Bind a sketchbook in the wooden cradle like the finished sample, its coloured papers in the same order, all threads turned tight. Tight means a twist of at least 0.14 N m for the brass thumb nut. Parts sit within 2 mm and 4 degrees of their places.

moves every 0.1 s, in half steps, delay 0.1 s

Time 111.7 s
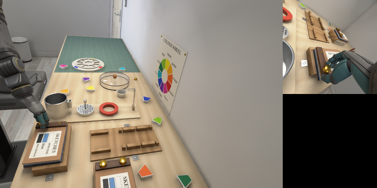C533 R418619368499600501582501443030t512518604i520561605m505561605e355525429

R506498500500390496500
R506496500500366496500
R504498498500348498500
R502498500500340498500
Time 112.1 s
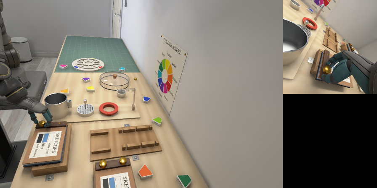C533 R419618368499600500600501493030t512518604i520561605m505561605e360528423

R498500500502336498500
R498500502502336500500
R498500502502336500500
R498500502502336500500t500503500i500497500m500497500
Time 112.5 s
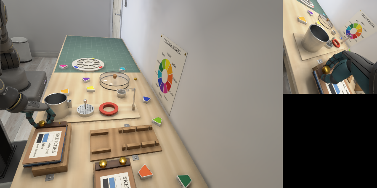C533 R419618368500600499570500572030t512518604i520561605m505561605e371536409

R498500500502336500500t500505500i500495500m500495500
R500500500502344502500t500505500i500495500m500495500
R502498500502386502500t500505500i500495500m500495500
Rt500504500i500495500m500495500
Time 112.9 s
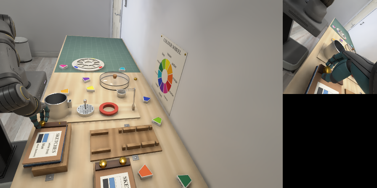C533 R418618368501600500489500599022t513522605i520556605m505557605e380546402

R500498500500472500500t500504500i500495500m500495500
R500498500500490500500t500499500i500494500m500500499
Rt500503499i500498499m500498499
Rt501510497i499496498m500495498
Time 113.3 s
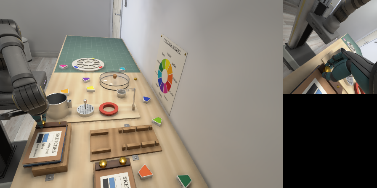C533 R418618368500600500461500592016t513524605i520552606m505554606e383549401

R502500500500508500500i499497498
R500500502498548500500t501511497i499496499
R500500502498596500500t500511497m500494498
R500498502500634500500
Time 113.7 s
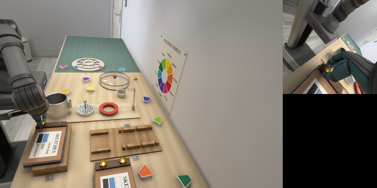C533 R418618368500600500466500594015t513525604i520552605m505553605e383549401

R500498500500652500500
R502498500500660500500t502512497i499495499
R500498500500662500500i499495498
R500498500502664500500t502514496i499494498m499493497
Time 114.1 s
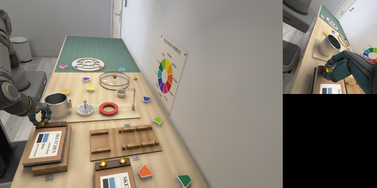C533 R419618368500600499539501592014t512525604i520551605m505553605e375541404

R500498498502664500500t502515495m499492497
R500498498500664500500
R498500500500660500500t502515495i498494498m500492497
R498500500500642498500i498493497
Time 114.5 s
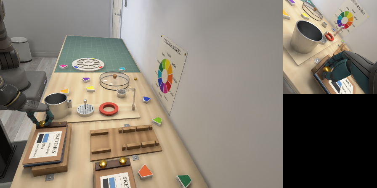C533 R419618368500600500596500529013t513526604i521551605m505553605e365531416

R496500500500624500500
R496500500498606500500
R498498500498588500500
R502498500498570498500
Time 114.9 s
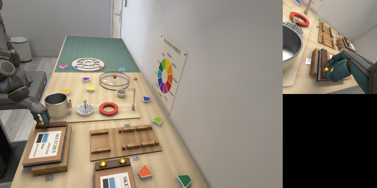C533 R418619368499600501591501459013t513526604i520552605m505553605e357526427

R504498500498556498500
R504498500498550498500
R504498500498546500500
R504498502498548500500
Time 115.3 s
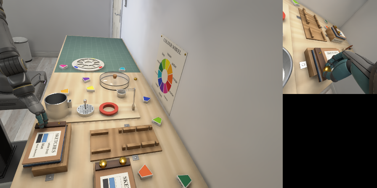C533 R418619368500600501571500430013t513527604i520552605m505553605e355525430

R504500500498556502500
R504498498498566502500
R504498498496572502500
R502498498496590502500
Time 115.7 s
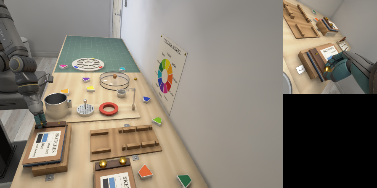C533 R418619368501600502548501412013t511527604i520552605m505554605e356525431

R502498498496616502500
R502498498498640502500
R502498498498654502500
R502498500498660504500
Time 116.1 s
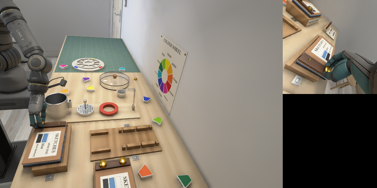C533 R418619368501600501495501400013t512527604i520552605m505553605e364527432

R502498502498662504500
R502498502500662504500
R502500504500662502500
R502500504500662502500
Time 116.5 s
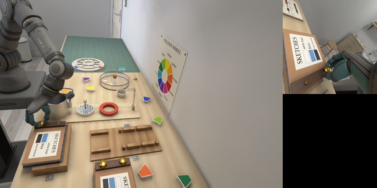C533 R418619368501600500421501439013t512527604i520552605m505553605e383536429

R502500504500660502500t502513496
R502500504502632502500t501507498i499496499m500496498
R502500504502590500500t499500500i499500500m500501500
R502500504502548500500t499499500i500501500
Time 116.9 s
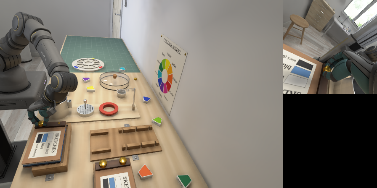C533 R418619368500600499402500519013t513526604i520552605m505553605e394548420

Rt499499500i500501500m500502500
Rt500498500i500502500m500502500
Rt500497500i500503500m500504500
Rt500494500i499506500m500505500
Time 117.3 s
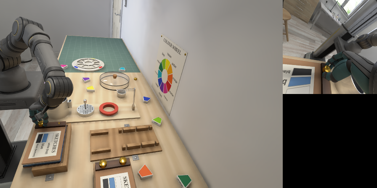C533 R418619368500600500408500539018t513524604i521555605m505555605e395550417

Ri499506500
Ri500503500
Ri500501500
R498498498500470500500
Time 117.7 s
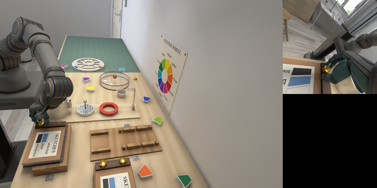C533 R419619368500600500408500539029t513519604i520561605m505560605e395550417

R496496498500422500500e481464534
R496496500500380500500
R498496500500352500500
R500498500500340500500
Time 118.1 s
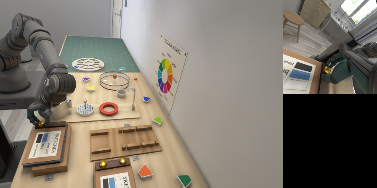C533 R418619368500600500401500511029t513518604i520561605m505560605e393546421

R502498502500336500500
R502498502498336502500
R502498504498336500500
R502500504500336500500
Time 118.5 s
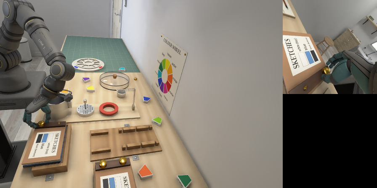C533 R418618367500600500427500432029t513518604i520561605m505560605e381534430

R502502506500336500500
R502502506500352500500
R502502506500376500500
R502500506500398500500
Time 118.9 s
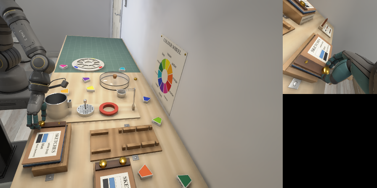C533 R418618367500600500504500400029t513518604i520561605m505560605e362527432

R502500504500414500500
R502498500500428498500
R500498498498440498500
R500496496498448498500
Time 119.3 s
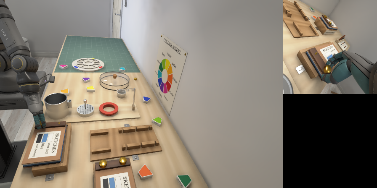C533 R418619369499600501552501415029t513518604i520561605m505560605e355525431

R500498496498452500500
R502498496498452500500
R502500498498444500500
R504498500500432498500
